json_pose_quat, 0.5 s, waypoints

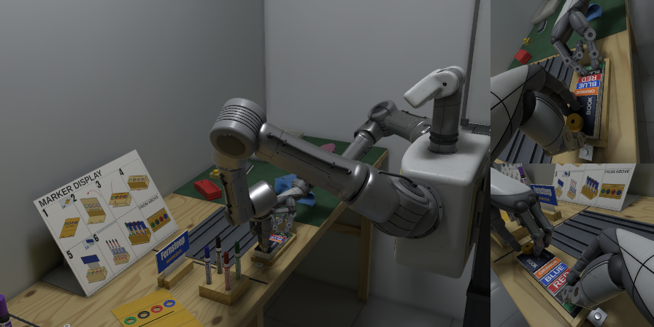R 519 -51 35, -31 59 -74, 88 47 0, 1, tips 16 38 135, 17 63 135, 7 47 80, -11 44 72. L 516 69 53, 0 0 -100, -56 83 0, 33, tips 15 -26 134, 26 -75 135, 7 -76 135, -11 -43 71. Base. Camera -184 1319 916, 48 -79 -39, -86 -50 -3
{"right": {"position": [0.519, -0.051, 0.035], "rotation": [0.306, -0.481, -0.800, -0.186], "gripper": 0.001, "thumb": [0.016, 0.038, 0.135], "index": [0.017, 0.063, 0.135], "middle": [0.007, 0.047, 0.080], "ring": [-0.011, 0.044, 0.072]}, "left": {"position": [0.516, 0.069, 0.053], "rotation": [0.002, 0.293, -0.956, 0.000], "gripper": 0.033, "thumb": [0.015, -0.026, 0.134], "index": [0.026, -0.075, 0.135], "middle": [0.007, -0.076, 0.135], "ring": [-0.011, -0.043, 0.071]}, "base": [0.000, 0.000, 0.000]}

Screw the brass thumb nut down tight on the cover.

{"right": {"position": [0.519, -0.051, 0.033], "rotation": [0.304, -0.482, -0.801, -0.186], "gripper": 0.003, "thumb": [0.017, 0.036, 0.135], "index": [0.017, 0.063, 0.136], "ring": [-0.011, 0.044, 0.071]}, "left": {"rotation": [0.000, 0.292, -0.957, -0.001], "gripper": 0.014, "thumb": [0.017, -0.038, 0.135], "index": [0.026, -0.068, 0.135], "middle": [0.007, -0.066, 0.136], "ring": [-0.011, -0.044, 0.071]}}
